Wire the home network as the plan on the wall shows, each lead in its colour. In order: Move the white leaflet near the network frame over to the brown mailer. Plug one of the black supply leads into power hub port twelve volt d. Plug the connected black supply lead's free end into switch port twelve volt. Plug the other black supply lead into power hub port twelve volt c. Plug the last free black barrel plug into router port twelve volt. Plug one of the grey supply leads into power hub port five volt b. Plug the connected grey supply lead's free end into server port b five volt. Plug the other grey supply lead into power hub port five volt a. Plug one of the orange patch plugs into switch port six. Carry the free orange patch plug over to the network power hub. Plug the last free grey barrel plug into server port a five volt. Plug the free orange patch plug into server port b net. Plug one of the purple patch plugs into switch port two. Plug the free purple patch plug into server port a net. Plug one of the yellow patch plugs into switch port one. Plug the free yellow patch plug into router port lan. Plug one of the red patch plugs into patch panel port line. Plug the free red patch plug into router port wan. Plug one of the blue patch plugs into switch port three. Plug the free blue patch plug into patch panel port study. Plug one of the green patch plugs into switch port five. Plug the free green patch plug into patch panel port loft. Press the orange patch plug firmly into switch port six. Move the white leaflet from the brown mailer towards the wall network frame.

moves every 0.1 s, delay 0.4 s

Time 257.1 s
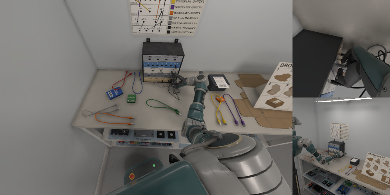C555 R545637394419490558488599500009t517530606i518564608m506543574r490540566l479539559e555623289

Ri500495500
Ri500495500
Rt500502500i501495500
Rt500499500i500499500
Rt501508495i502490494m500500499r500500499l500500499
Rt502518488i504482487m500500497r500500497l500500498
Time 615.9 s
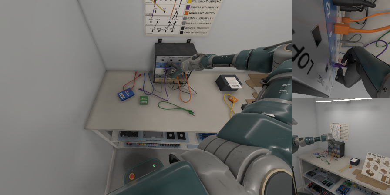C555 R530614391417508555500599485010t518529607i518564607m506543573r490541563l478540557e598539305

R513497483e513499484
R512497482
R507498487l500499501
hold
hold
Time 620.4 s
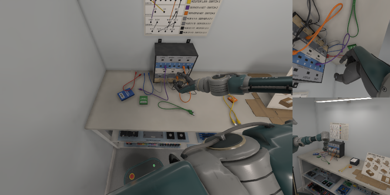C555 R543605356449504586474594480022t515520625i515570626m506543574r490541566l478539560e614526271

R492510498501518508500r500500501l500500501
R491509498502518508500
R491508498503518508500
R489506497501517506500
R488505497498516504500
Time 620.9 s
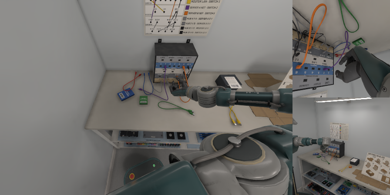C555 R541610356479500598456589491012t515527624i515565625m506543575r490540566l479539559e617542272

R488503498492514501500
R487501497487512500500
R485499496483511500500
R483499496483510502500
R480498496483510504500
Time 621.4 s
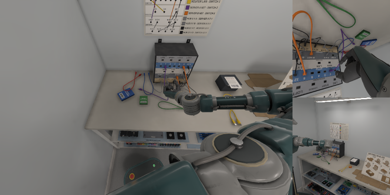C555 R538614355509499600446584506013t515527624i515566626m506543575r490540566l479539560e613554283

R478498495483510506500
R477497495484510507500
R477498495485510509500
R478499496487510511500
R479499498488510512500
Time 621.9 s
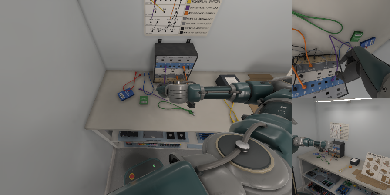C555 R530615354526528592444582491013t515527624i515566626m506543575r490540566l479539560e606561295

R481500500489510513500
R482501501490509515500
R483502502493509516500
R484502503494510516500
R487503503494512512500
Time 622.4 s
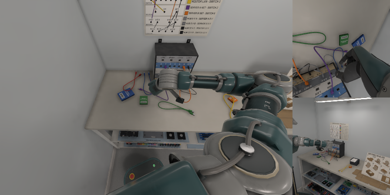C555 R520616352534554577428568484013t515527624i515566626m506543575r490540566l479539560e598565305

R490502504493514508500
R492502504492516506500
R493501503491517506500
R493501503492518506500
R494501503493517505500
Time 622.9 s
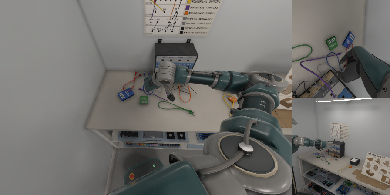C555 R512618353532572562412546492013t515527624i515566626m506543575r490540566l479539560e596567307

R496501502495510503500
hold
hold
hold
R497500501497507503500
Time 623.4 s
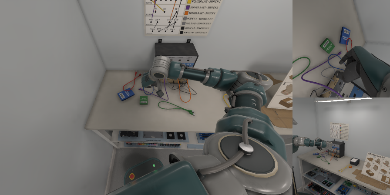C555 R509619355540583540408538513013t515527624i515566626m506543575r490540566l479539560e590570311

R495501503494514505500
R494502505493517507500
R495503505493517507500e496500503
R496502505493517508500
R496502505493517508500
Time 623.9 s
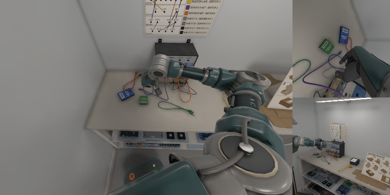C555 R509619355540585534408536518013t515527624i515566626m506543575r490540566l479539560e589570312

R496503505494517508500
R496503505494517508500
R497502505495517508500
R497503505495517509500
R497503506496518509500
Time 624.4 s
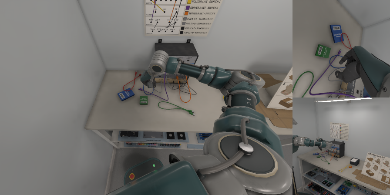C555 R506621357535593511413528541013t515527624i515566626m506543575r490540566l479539560e587571313

R497504506496517509500
R497503506496517509500
R498504505497517509500
R498504505498517510500
R498504505498517510500
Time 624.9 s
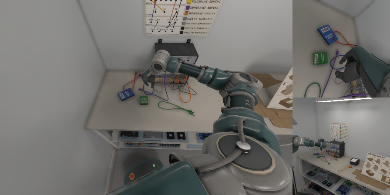C555 R504623360521598493426520564013t515527624i515566626m506543575r490540566l479539560e587574313

R499503506498517510500
R498504505498517510500
R498504505499517510500
R498505504499517510500
R498504505500517510500
